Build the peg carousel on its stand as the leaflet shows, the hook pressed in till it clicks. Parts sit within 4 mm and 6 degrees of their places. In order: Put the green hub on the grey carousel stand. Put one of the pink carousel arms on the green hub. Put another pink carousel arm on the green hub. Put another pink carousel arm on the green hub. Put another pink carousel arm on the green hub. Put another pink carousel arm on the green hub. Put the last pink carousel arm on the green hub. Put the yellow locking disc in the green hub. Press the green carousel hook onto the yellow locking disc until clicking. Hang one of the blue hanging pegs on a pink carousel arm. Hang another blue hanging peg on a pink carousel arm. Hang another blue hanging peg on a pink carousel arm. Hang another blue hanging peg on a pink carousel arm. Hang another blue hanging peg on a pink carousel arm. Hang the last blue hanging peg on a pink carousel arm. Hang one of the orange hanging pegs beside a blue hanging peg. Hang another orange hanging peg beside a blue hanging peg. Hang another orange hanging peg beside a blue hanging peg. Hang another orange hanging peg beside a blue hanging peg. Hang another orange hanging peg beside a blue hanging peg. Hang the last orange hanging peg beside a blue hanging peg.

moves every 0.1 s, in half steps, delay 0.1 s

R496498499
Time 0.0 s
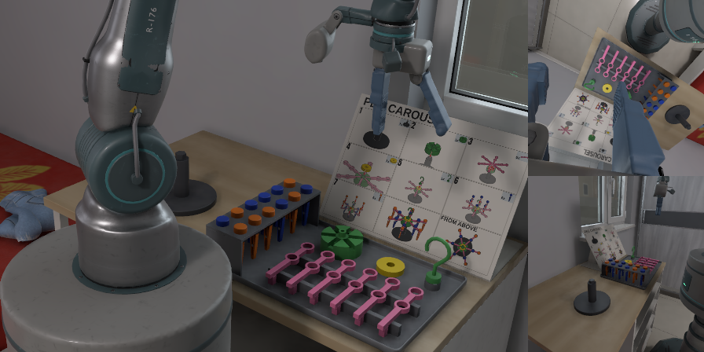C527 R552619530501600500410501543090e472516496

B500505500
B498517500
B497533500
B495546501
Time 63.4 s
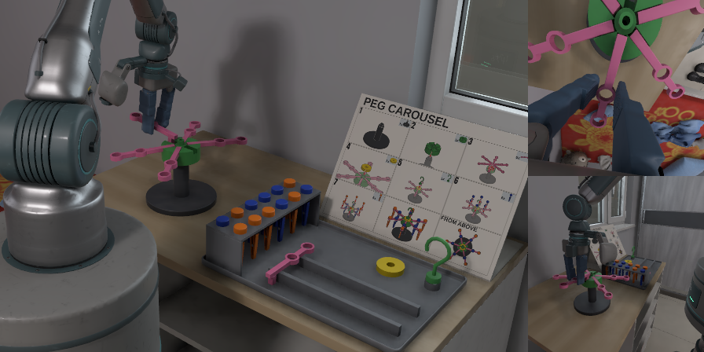C527 R437675654491599505438498422028e433551577

R500528498
R500526498
R500514498
hold
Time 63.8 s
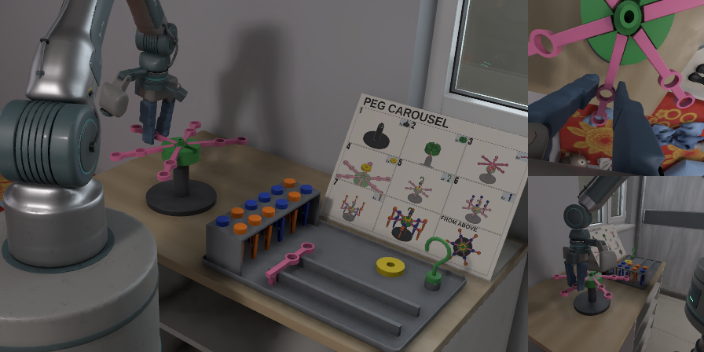C527 R437681654491599505437498422027e433554579

hold
hold
R501498496500500500510
hold
hold
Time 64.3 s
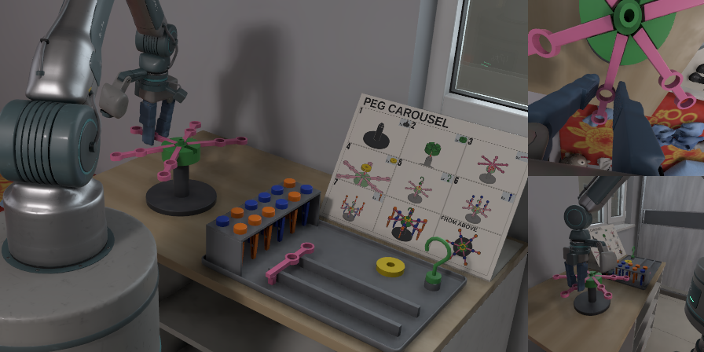C527 R437681654491599505438498422028e433554579

hold
R500490498
R499460496
R502432490500502500500
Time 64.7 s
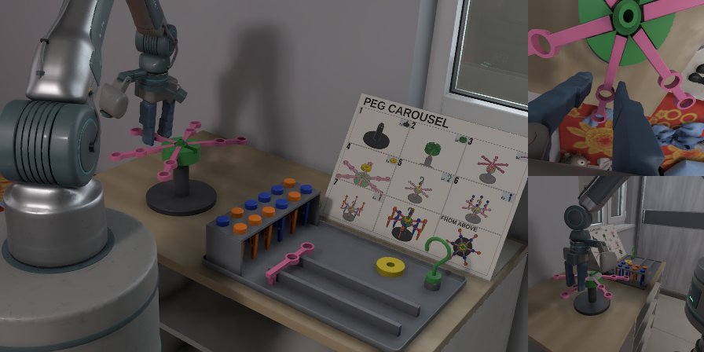C527 R437680654491599505438498422038e433552578

R521434471500510500500
R546452449498520498500
R570468423498534498500
R586474405498544498500
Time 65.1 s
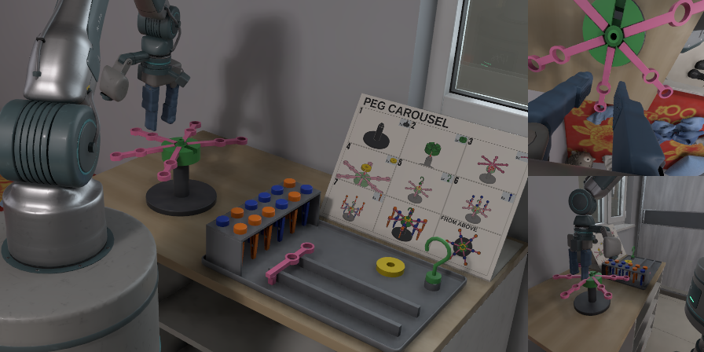C527 R443668647492600506430498429038e436542568

R596480395498550498500
R596486393496552497500
R596494393494552497500
R598498393494550497500
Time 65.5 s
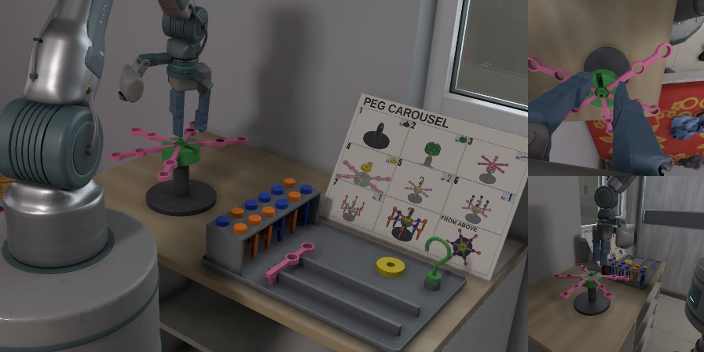C527 R463665625495600507409499459038e444533555

R598504393496550497500
R596508393496552497500
R594514395494552497500
R594522395494552499500
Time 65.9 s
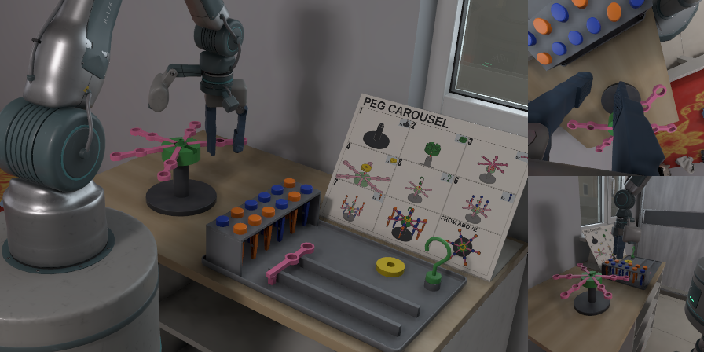C527 R484666603498600506400499495038e453530545

R593532397494552499500
R591542398494552499500
R588554406494550499500
R580570413494550499500
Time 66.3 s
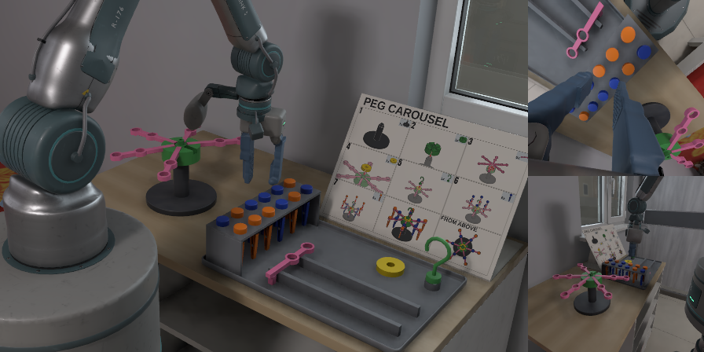C527 R504674582499600503406498533038e466533540

R566590426494548499500
R548600446496542497500
R526590468498526498500
R509566485
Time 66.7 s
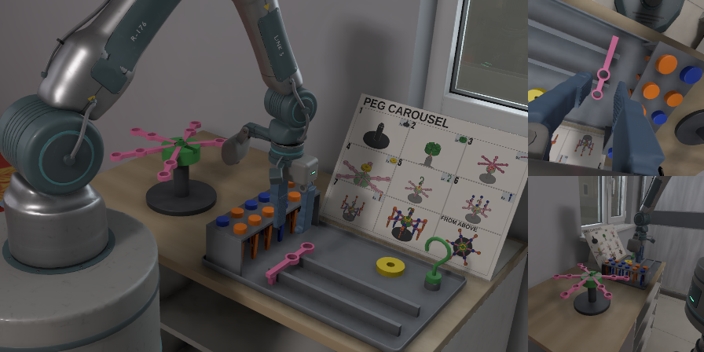C527 R517693568499600500421499561038e482545542

R501534496
hold
hold
R498498500
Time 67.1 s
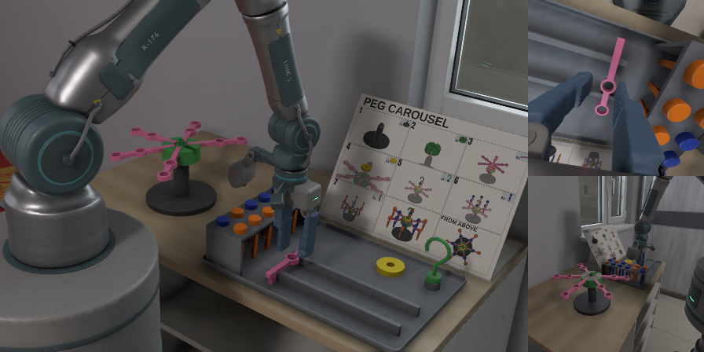C527 R517699567500600500422500562038e485549543

hold
hold
R495498503
hold
hold
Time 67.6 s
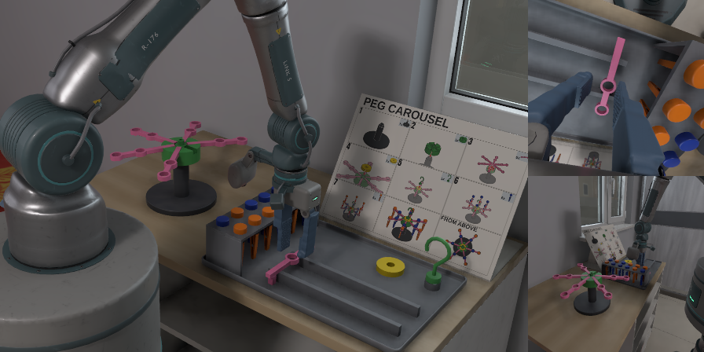C527 R517700568500600500422500562038e485549544

hold
R496514499
R494528499
R496536497
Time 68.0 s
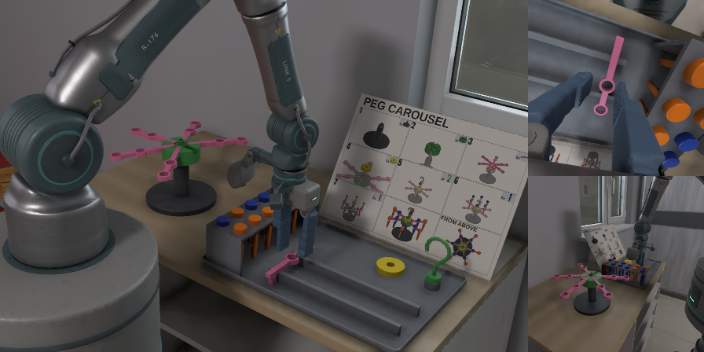C527 R517702568500600500422500562038e486551545

R499532496
R499520496
hold
hold
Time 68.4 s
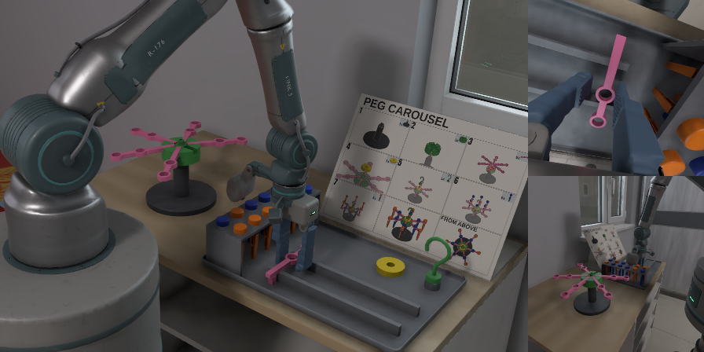C527 R517708567500600500422500562038e489555546

hold
hold
hold
R498498500500500500481
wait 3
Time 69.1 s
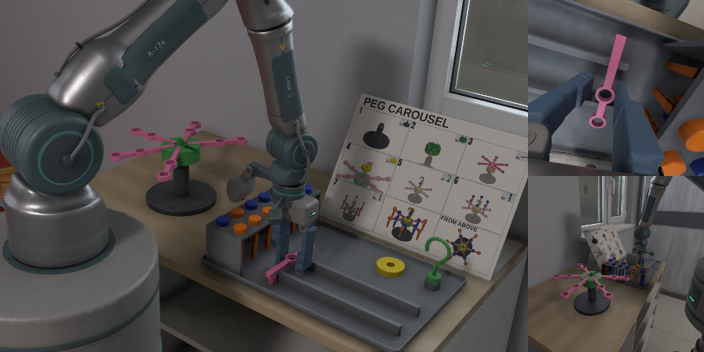C527 R517708567500600500422500562028e489555547

hold
hold
R498478500
R498446500
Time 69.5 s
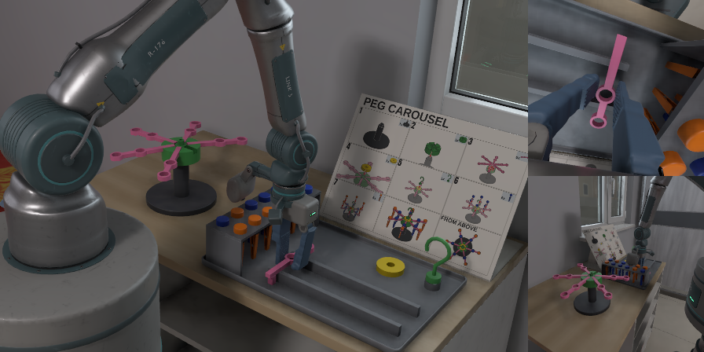C527 R517707567500600500422500562027e488554546

R495416503500508498500
R492400509500526498500
R484392524500546498500
R472388544500560498500
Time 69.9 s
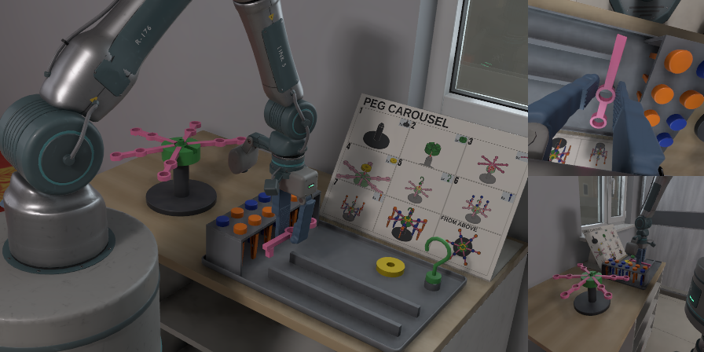C527 R516687570501600501434500575027e477540540

R458394568501566496500
R447408584503568496500
R438428597503568494500
R433446604501568496500
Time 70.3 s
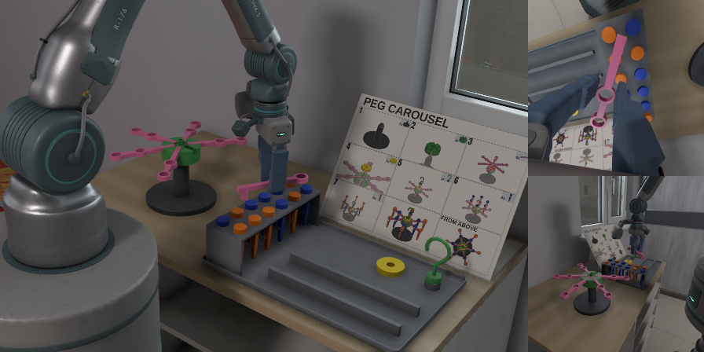C527 R505668586505600501478500598027e460531540

R430462609501568496500
R429474613501568496500
R427484613501570494500
R427494613501570494500
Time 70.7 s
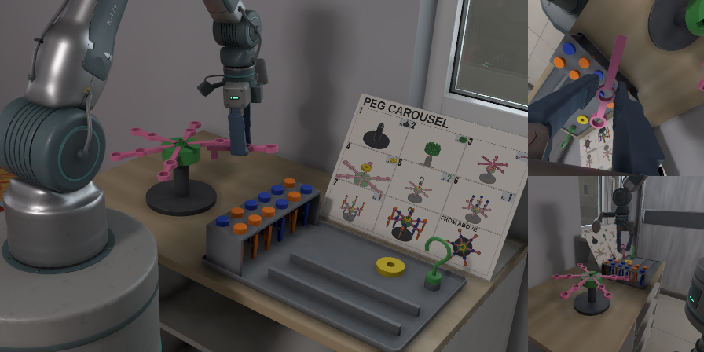C527 R490662610508600497528501596027e451533551

R431508606501562496500
R439520595500550498500
R456530567500534498500
R478538535
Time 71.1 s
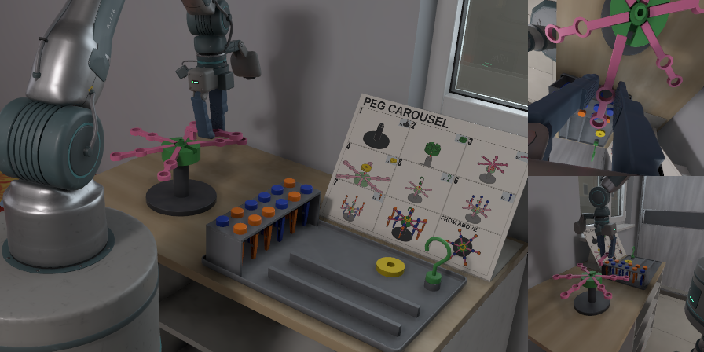C527 R477665630509599493561500579027e446541565

R492532509502504500500
R500516500
hold
hold
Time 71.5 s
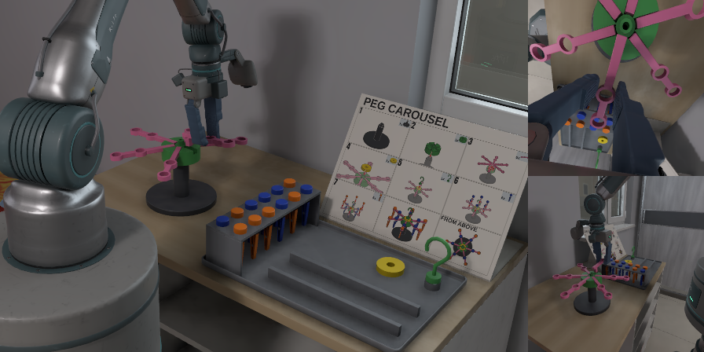C527 R476670632508599493563500578027e446544567

hold
hold
R503496496
hold
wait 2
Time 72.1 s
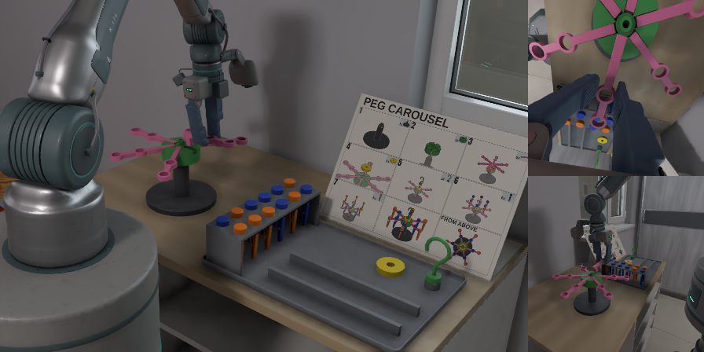C527 R476670632508599493563500578027e447544567

R502502498502498498500
R504510501505496497500
R502518500
R500522498
R500526498
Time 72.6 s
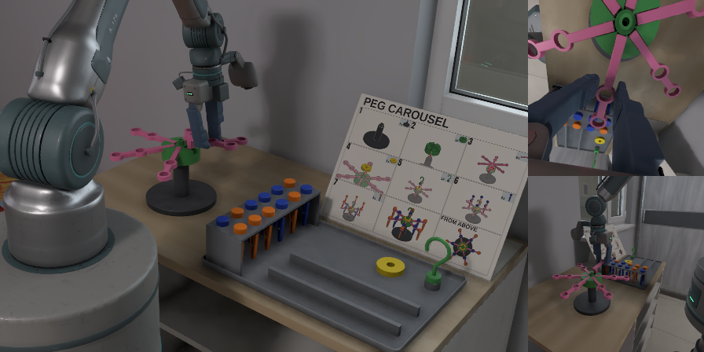C527 R477673632510599495561498579027e447545568

R500528498
R500530498
R501526496
R501514496
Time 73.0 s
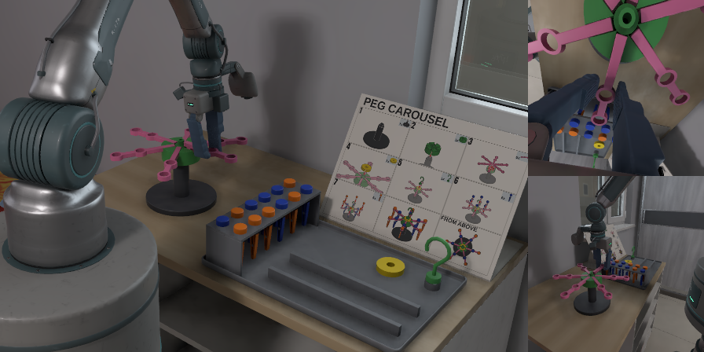C527 R477679632510599495561498579028e448548571

R498504498
hold
hold
R498500498492500488500
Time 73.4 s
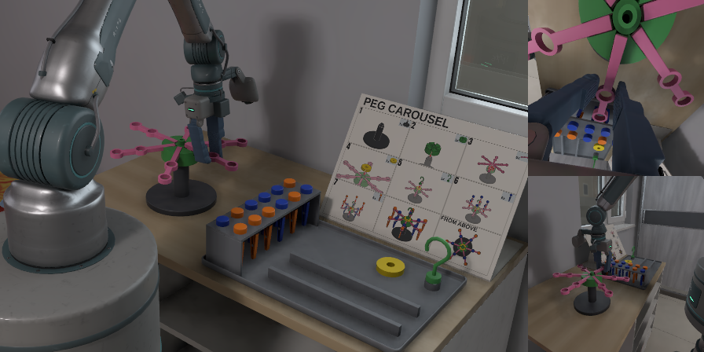C527 R477681632510599496561498579027e448549571

R501500496484500477500
R500498498485500479500
hold
hold
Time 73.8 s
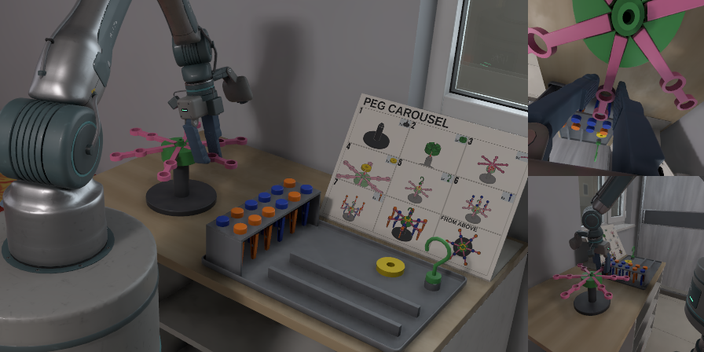C527 R477681632521597487561497579027e445551575

hold
hold
R501498496500500500539
hold
hold
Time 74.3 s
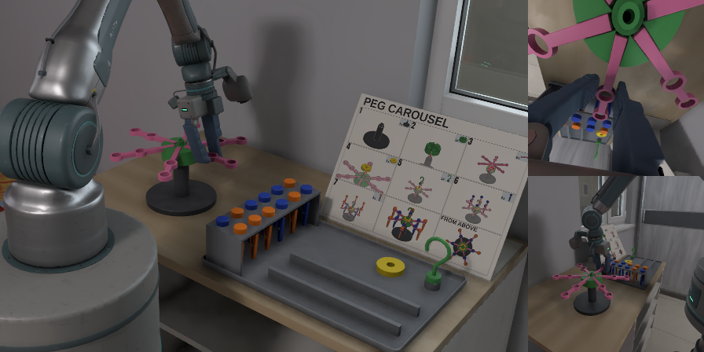C527 R477681632521597487561497579039e445551574

hold
R500490500
R502460502
R508436499500498500500
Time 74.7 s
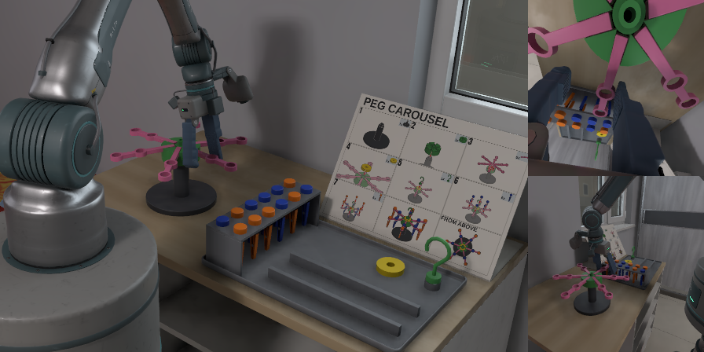C527 R478680632521597487561497579067e444550573

R527444484502492502500
R553472467503486505500
R584496448505476505500
R605508435505466507500
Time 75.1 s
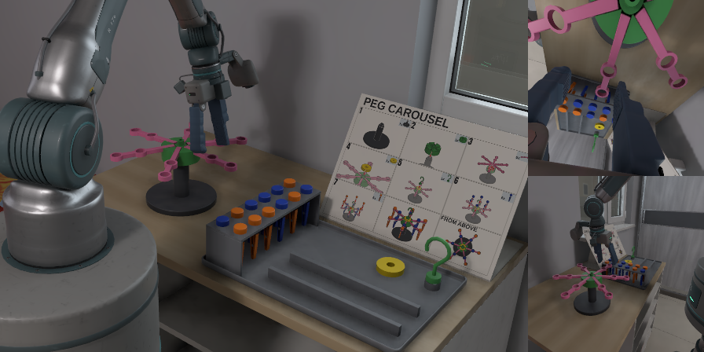C527 R485671628520598490555497583067e449544566

R614516429505460507500
R614522427505460507500
R613526426505458507500
R613528426505458509500
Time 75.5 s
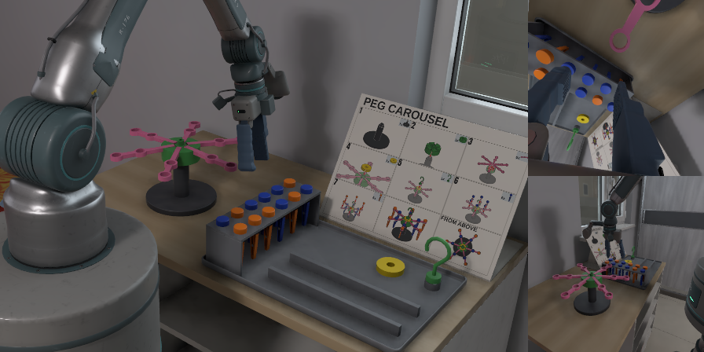C527 R510675613516599499529496596067e464543557

R613530426503458509500
R612532428503460509500
R610536430503460509500
R610540428503458509500
